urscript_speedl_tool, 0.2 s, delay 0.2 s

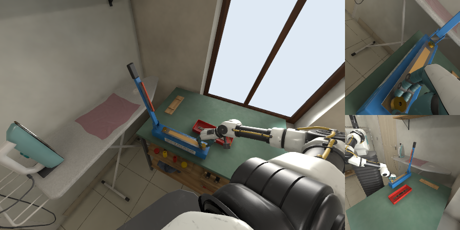R 190 697 411, 0 100 -1, -96 0 30, 19, tips 15 29 124, 24 63 125, 7 64 126, -10 41 57, -22 41 52. Base. Head -33 46. Camera 793, 0 72 69, 100 0 0

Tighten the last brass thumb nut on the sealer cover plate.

speedl(in_tool([0.004, -0.001, 0.001, 0.00, 0.03, 0.75]), a=5)
rq_move(243)
set_thumb([0.000, 0.000, 0.000])
set_index([0.000, 0.000, 0.000])
set_middle([0.000, 0.000, 0.000])
set_ring([0.000, 0.000, 0.000])
set_little([0.000, 0.000, 0.000])
set_base([0.000, 0.000, 0.00])
set_head([0.00, 0.00])
